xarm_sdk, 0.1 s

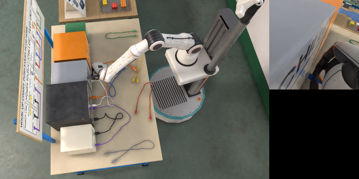R 768 -137 39, 31 -4 -95, -12 -99 0, 0, tips 24 53 153, 26 82 155, 9 64 89, -15 61 79, -31 59 72. Base. Camera 763 695 1683, -15 -35 -93, -94 33 3
arm.set_servo_cartesian([767.8, -137.1, 38.7, 179.9, -18.0, -7.0])
arm.set_gripper_position(0)
arm.move_thumb(24.1, 53.4, 153.1)
arm.move_index(25.8, 81.7, 155.4)
arm.move_middle(9.2, 63.7, 89.1)
arm.move_ring(-14.7, 61.0, 79.2)
arm.move_little(-31.4, 59.5, 72.1)
base.move(0.0, 0.0, 0.0)

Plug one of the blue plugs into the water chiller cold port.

arm.set_servo_cartesian([769.1, -134.9, 38.7, 180.0, -17.9, -6.8])
arm.move_thumb(25.1, 63.3, 149.1)
arm.move_index(27.8, 71.7, 151.4)
arm.move_middle(9.3, 63.7, 89.5)
arm.move_ring(-15.0, 61.4, 78.6)
arm.move_little(-30.8, 59.4, 72.3)
base.move(-0.1, 0.0, 0.0)
